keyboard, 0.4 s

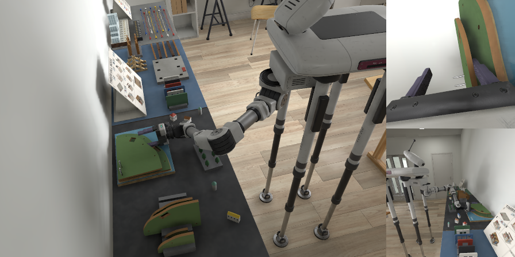R -330 997 1019, -97 6 -23, 5 100 5, 86. Base. Camera 1084, -5 68 73, 100 8 0

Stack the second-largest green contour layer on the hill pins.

> d38 r3 w8
